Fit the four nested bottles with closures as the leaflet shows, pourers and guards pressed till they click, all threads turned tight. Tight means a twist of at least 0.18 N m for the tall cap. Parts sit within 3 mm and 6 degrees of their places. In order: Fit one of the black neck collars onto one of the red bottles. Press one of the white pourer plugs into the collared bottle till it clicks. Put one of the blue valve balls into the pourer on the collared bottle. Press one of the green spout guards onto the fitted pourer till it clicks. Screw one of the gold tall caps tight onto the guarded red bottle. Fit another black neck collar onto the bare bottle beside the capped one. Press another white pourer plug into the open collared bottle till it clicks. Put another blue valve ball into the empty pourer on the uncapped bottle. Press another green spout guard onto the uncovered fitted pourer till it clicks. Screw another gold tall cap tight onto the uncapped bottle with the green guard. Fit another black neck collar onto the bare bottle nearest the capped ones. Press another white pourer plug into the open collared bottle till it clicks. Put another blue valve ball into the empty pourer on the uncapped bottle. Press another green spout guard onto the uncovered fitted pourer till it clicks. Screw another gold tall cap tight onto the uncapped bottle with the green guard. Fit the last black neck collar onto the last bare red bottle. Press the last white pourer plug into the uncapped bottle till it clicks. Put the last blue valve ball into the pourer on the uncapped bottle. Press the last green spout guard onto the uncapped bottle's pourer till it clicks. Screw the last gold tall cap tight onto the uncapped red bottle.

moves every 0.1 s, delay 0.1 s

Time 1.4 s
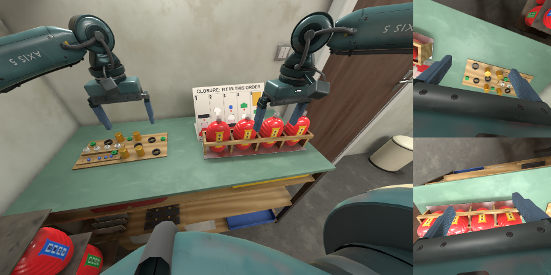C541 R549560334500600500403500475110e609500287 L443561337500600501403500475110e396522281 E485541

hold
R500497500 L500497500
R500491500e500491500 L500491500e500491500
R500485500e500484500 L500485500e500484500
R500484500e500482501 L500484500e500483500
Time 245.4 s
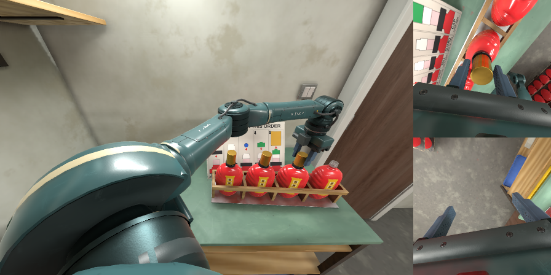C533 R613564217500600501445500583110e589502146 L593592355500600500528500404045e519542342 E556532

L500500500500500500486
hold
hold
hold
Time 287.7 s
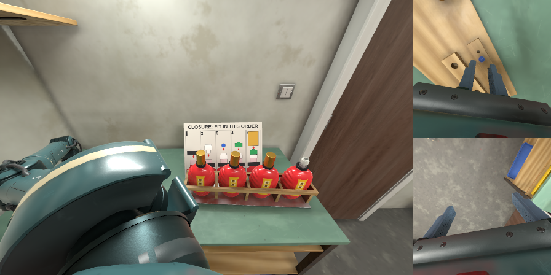C533 R613564217500600501445500583110e589502146 L360636363501600500434501424025e400562303 E556532

L501519501
L500514500
L500509500
L500505500
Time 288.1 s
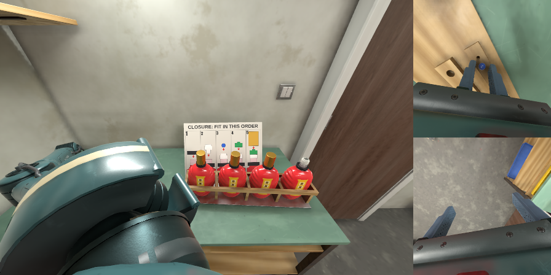C533 R613564217500600501445500583110e589502146 L360642363500600500434500424025e402565305 E556532

L500503500
hold
hold
L500500500500500500484
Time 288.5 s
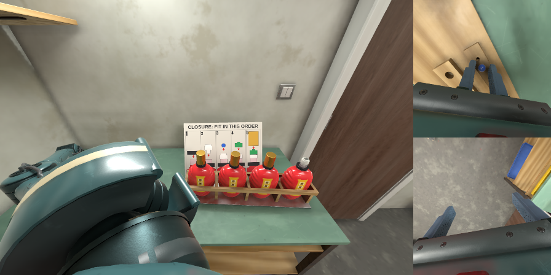C533 R613564217500600501445500583110e589502146 L360643363500600500434500425025e402566305 E556532

hold
hold
hold
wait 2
L500488500
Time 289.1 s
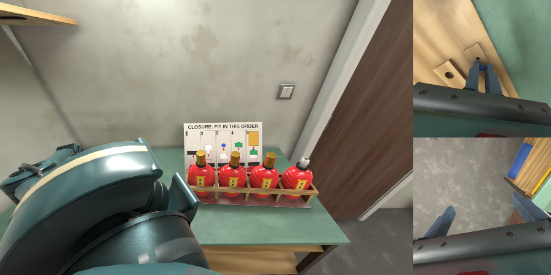C533 R613564217500600501445500583110e589502146 L360643363500600500434500425012e402566305 E556532

L502475500e493489488
L514466499e489485478
L527464499500501500500e488482472
L537463499e489479473
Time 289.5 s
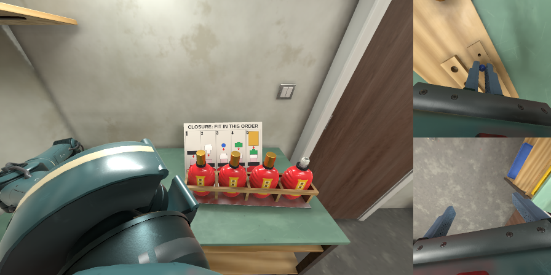C533 R613564217500600500445500583110e589502146 L363632363500600500434500425012e398560297 E556532

L542463498e492482476
L545465498500501499500e495486479
L546468498
L548470498499501499500
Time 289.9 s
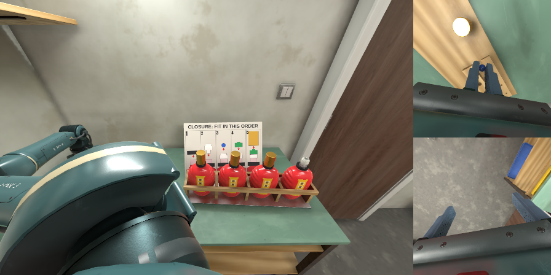C533 R613564217500600501445500583110e589502146 L381617362500600501433500426012e395553288 E556532

L550471498499501499500
L551473498500502499500e499492497
L551475498e500496502
L552476498500501499500e500495505
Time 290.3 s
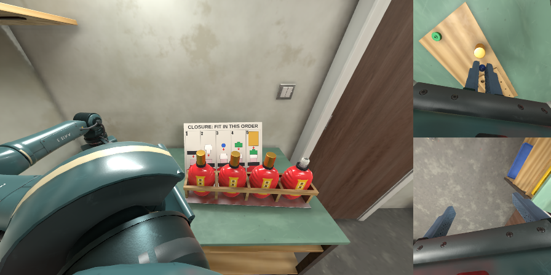C533 R613564217500600500445500583110e589502146 L401605361500600501431500427012e395549286 E556532

L552478498e501492512
L553479498500501500500e501493514
L553480499500502500500e502497518
L553481498e504496524
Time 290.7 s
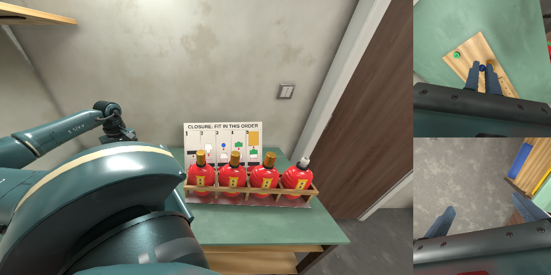C533 R613564217500600501445500583110e589501146 L424595360499600501431500428012e395545292 E556532

L553482498499501499500e505496527
L554483498499501499500e508496533
Re500499500 L554483499500501499500e510489534
L554486498500501500500e513483536
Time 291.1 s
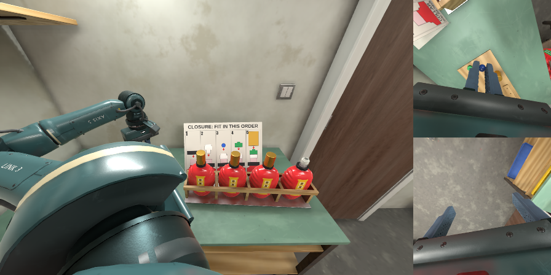C533 R613564217500600501445500583110e589502146 L446587360500600500429500429012e399543305 E556532

L555487497500502500500e517488540
L556488497e522496544
L556488498500501499500e526500545
L555490498e532502546
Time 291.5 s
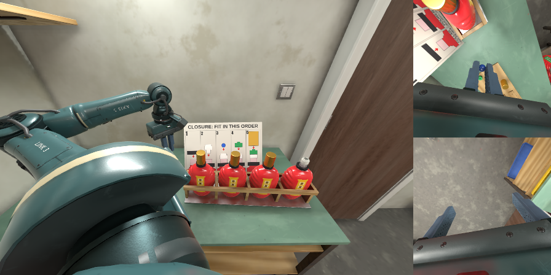C533 R614564217500600500445500583110e589502146 L469582359500600500428500431012e408540323 E556532

L555491498500501499500
L556492498
L556492498500502500500
L556494498
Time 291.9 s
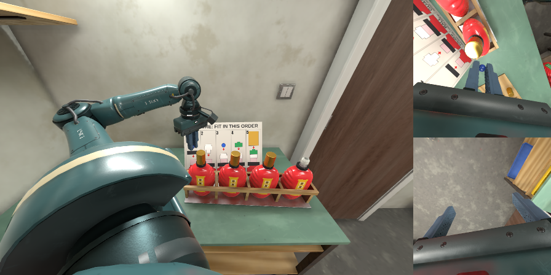C533 R613564217500600501445500583110e589502146 L493578358500600500427500432012e425541342 E556532

L556495498
L556496498500501499500
Re500500499 L557497498e554500522
L557498498501502499500
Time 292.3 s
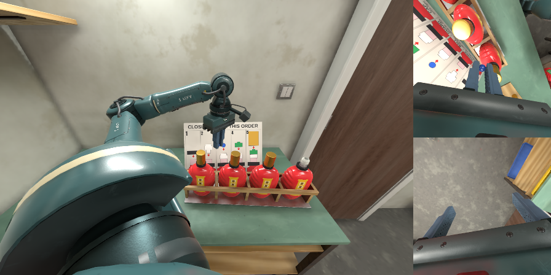C533 R613564217500600501445500583110e589502146 L517576357500600500426500433012e448543354 E556532

L557499498
L556501497500501500500
L556502498500501500500
L557502498
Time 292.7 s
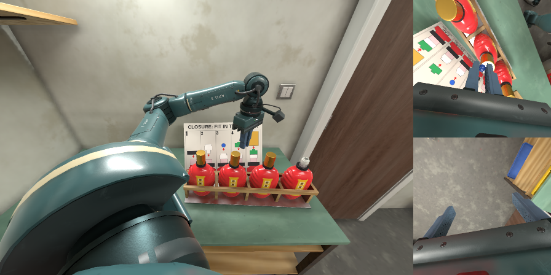C533 R613564217500600500445500583110e589502146 L541575356500600500425500434012e472543358 E556532

L557504498500502499500
L556505498
L556506498
L556507498501501499500
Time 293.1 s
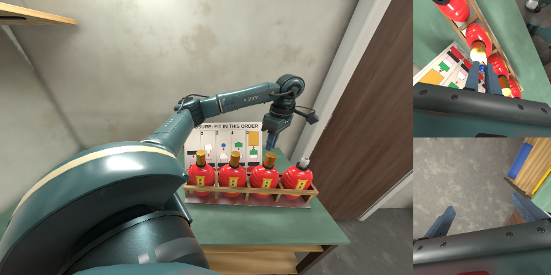C533 R613564217500600500445500583110e589502146 L564577355500600500423500436012e495542354 E556532

L556508498501502499500
L552508499
L546508499
L536507500500501500500
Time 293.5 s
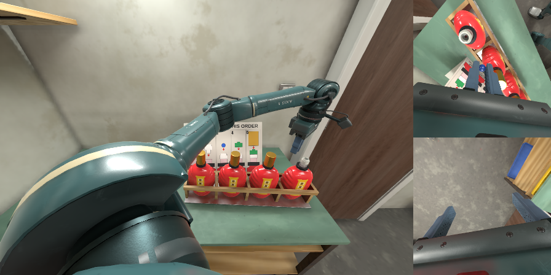C533 R613564217500600500445500583110e589502146 L587580353500600500422500437012e516541344 E556532

L526505500
L514503501501501499500
hold
hold
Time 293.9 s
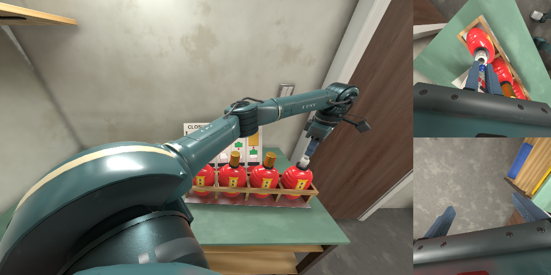C533 R613564217500600501445500583110e589502146 L596582353500600501422501438012e524540338 E556532

hold
L500506500
L501512500
L501513500
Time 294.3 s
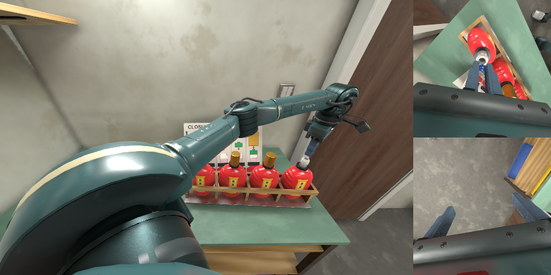C533 R613564217500600501445500583110e589502146 L596583353500600501422501438012e523541338 E556532

L500510500
L500506500
L500503500499500500513
L500501500
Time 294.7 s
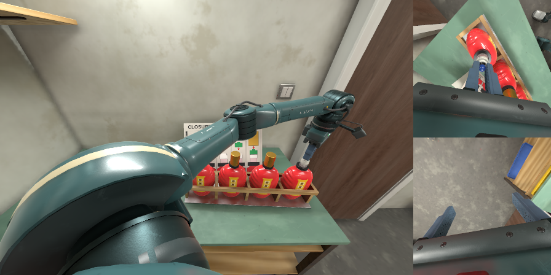C533 R613564217500600501445500583110e589502146 L597587353500600501422501438012e523543338 E556532

L500500500500500500500
L500500500
L500499500
L500494500
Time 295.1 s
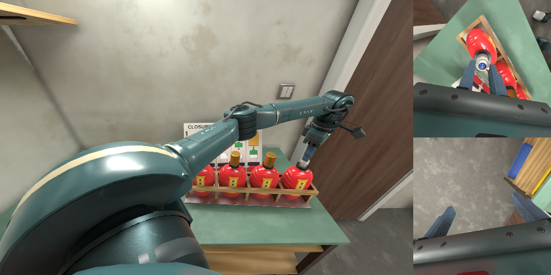C533 R613564217500600501445500583110e589502146 L596587353500600500422500438025e523543338 E556532

L497489501500500500494
L483483503
L466479507500501500500
L454479510
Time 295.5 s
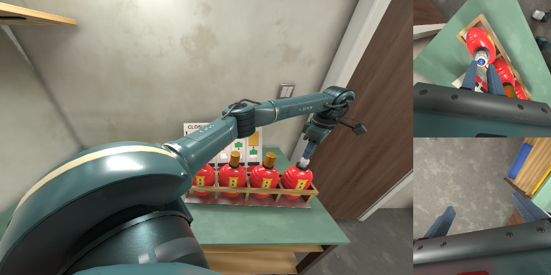C533 R613564217500600501445500583110e589502146 L594583354500600500421500438019e520541341 E556532

L450481511
L448485511500501500500
L448487511e448490519
L446491511499501501500e448489515
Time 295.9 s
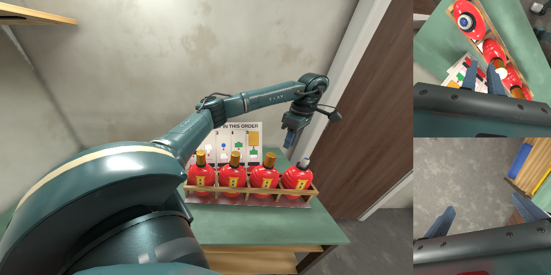C533 R613564217500600501445500583110e589502146 L574575358501600501421502439019e501540352 E556532

L446493511499501501500
L446496511499502501500
L446499511
L446501511500501501500
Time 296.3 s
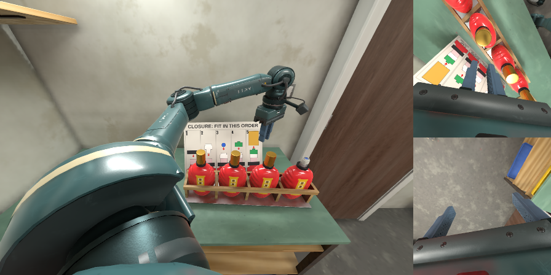C533 R613563217500600501445500583110e589502146 L549571363501600500419501441019e474538357 E556532

L446503511500501500500
L447505511500502500500
L447507511
L448509511499501501500
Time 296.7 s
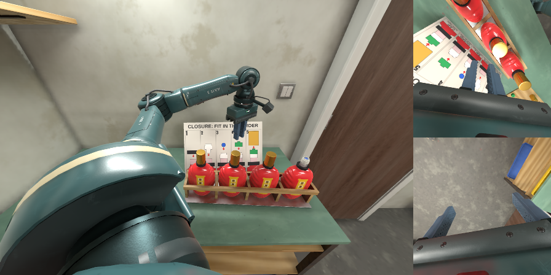C533 R613563217500600501445500583110e589502146 L526573368501600501418501443019e452540355 E556532

L448512511499501501500
L448514510
L448515510500501500500
L449517511500502500500
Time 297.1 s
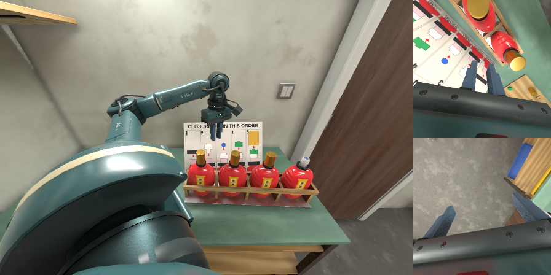C533 R613563217500600501445500583110e589502146 L504578372501600500417501444019e433542347 E556532

L450519511
L451520510500501501500
L451522510500501501500
L452523510500501500500
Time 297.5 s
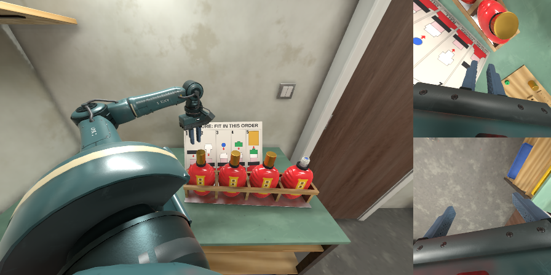C533 R613563217500600501445500583110e589502146 L483586377500600500416500446019e418541336 E556532

L453525510500501500500
L453526510
L454527509500502500500
L455528509
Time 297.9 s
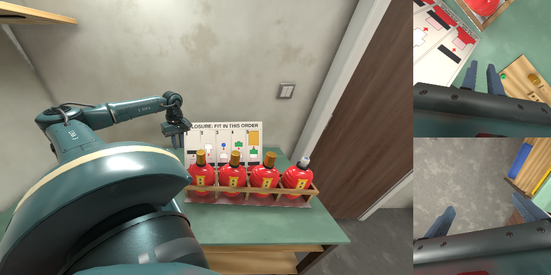C533 R613563217500600501445500583110e589502146 L463597381501600500415500447019e410539326 E556532

L456529509501501500500
L456531509501501501500e493502490
L456532509e495504493
L458533509500501500500e497505496
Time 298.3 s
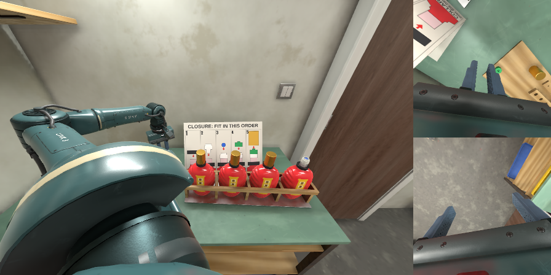C533 R613564217500600501445500583110e589502146 L444610385500600500414500449019e406540321 E556532

L459533509500501500500
L462531508500502500500
L466529507
L474523505
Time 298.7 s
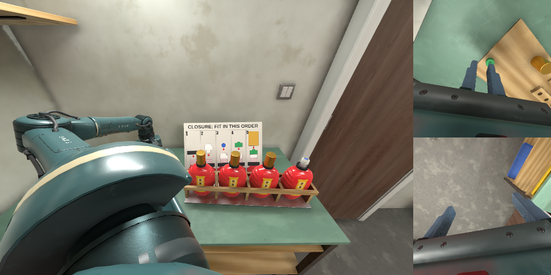C533 R613564217500600501445500583110e589502146 L427624388500600500413500451019e407542322 E556532

L482516504
L491508502
L497503501
hold
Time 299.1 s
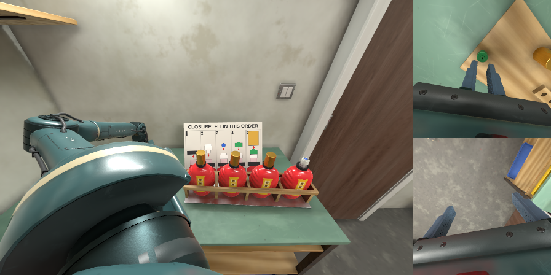C533 R613564217500600501445500583110e589502146 L421630390500600500413500451019e407543323 E556532

hold
L500509500
L500518499e503508503
L501522500e504507504
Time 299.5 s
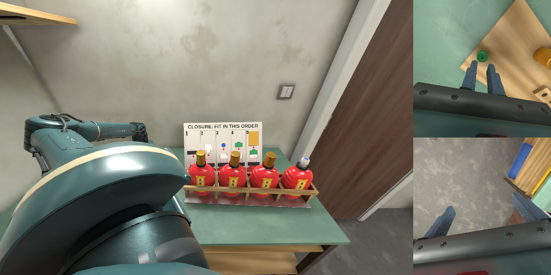C533 R613564217500600501445500583110e589502146 L420633390500600500413500451019e408545324 E556532

L501520500e505507507
L500514500e504504505
L500509500e503502504
L500505500
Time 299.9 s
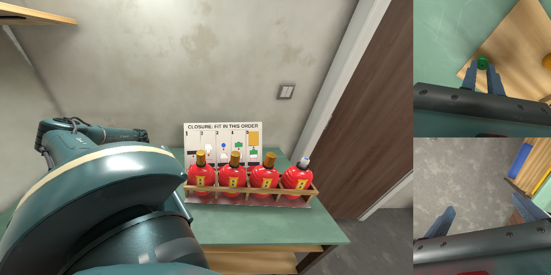C533 R613564217500600501445500583110e589502146 L421640390500600500413500451019e410547326 E556532

L500503500
L500501500
hold
L500500500500501500487
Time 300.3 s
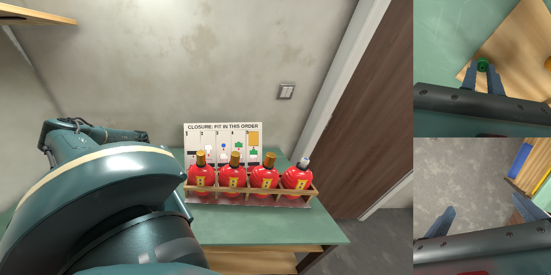C533 R613564217500600501445500583110e589502146 L421642390500600500413500451019e410547327 E556532

hold
hold
hold
hold
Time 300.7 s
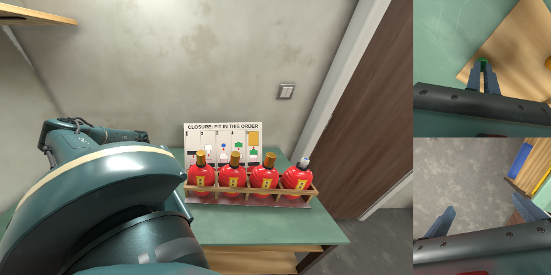C533 R613564217500600501445500583110e589502146 L421642390500600500413500452008e410547327 E556532

hold
L500488500
L502474499
L511464497500498500500
L524461495500496500500e491491488
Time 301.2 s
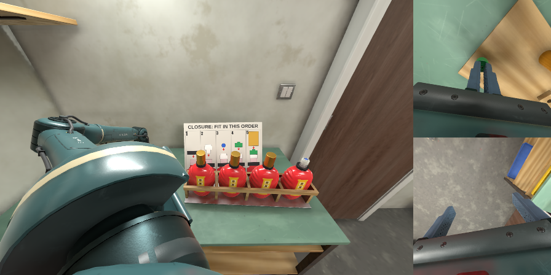C533 R614564217500600501445500583110e589502146 L423633389500600500413500451008e408544323 E556532

L534461493500494500500
L539462492500493500500
L542464491500492500500
L544466491500492500500
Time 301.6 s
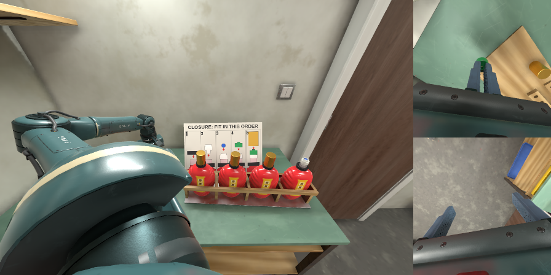C533 R613564217500600500445500583110e589502146 L438616386500600501418500442008e406540321 E556532

L546468491500492500500e504500506
L547470491499492500500
L548471491499492499500
L549472490500492499500
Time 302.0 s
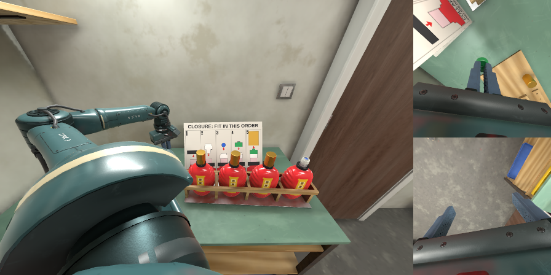C533 R613564217500600501445500583110e589502146 L458602382500600500426500433008e409539325 E556532

L550474490500492500500
L550475490500493500500
L550477490500492500500
L551478489500492499500
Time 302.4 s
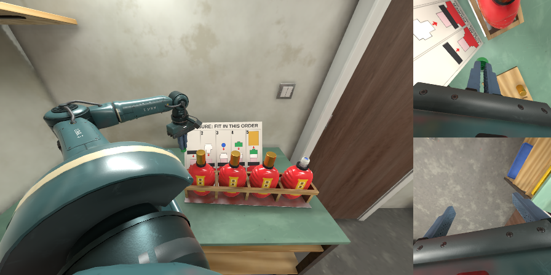C533 R613564217500600500445500583110e589502146 L479592378500600501434500425008e417540335 E556532

L552479489499492499500
L552479490500492500500
L552481490500492500500
L553482489500492500500
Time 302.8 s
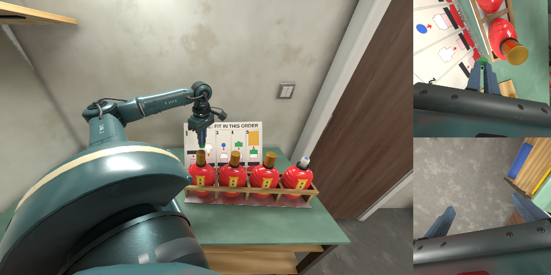C533 R613564217500600500445500583110e589502146 L501583373500600501443501418008e432542346 E556532

L553483489500492500500e546499523
Re500497500 L553484489500492499500e547496520
L554487489500492499500e548495515
L554488489500492500500
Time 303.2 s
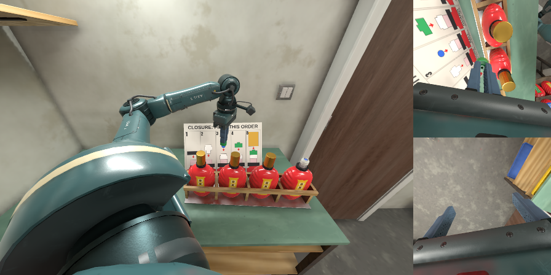C533 R613564217500600500445500583110e589502146 L523577368500600500453500412008e452542355 E556532

L554489489500493500500
L555490489500493500500
L555493489500492500500
L555495489500492499500
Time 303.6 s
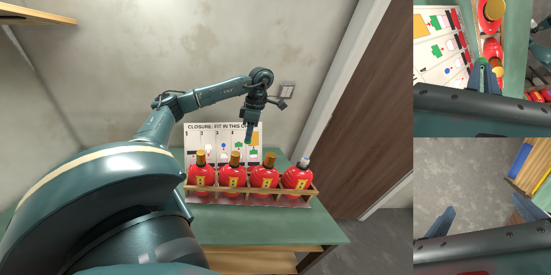C533 R613564217500600500445500583110e589501146 L546572364500600500463500407008e475539357 E556532

L555497488501492499500
L555498489501492499500
L556501489500492500500
L556504489500492500500
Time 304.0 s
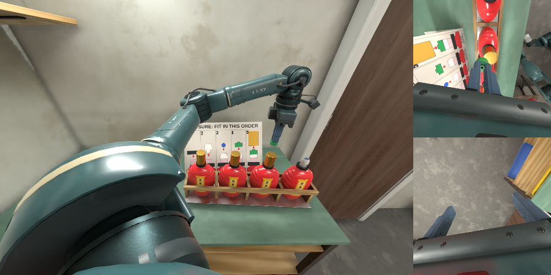C533 R613564217500600500445500583110e589501146 L570571359500600500474500403008e498537353 E556532

L555508489500493499500
L553511489501493499500
L545512491501494499500
L535511493501496499500
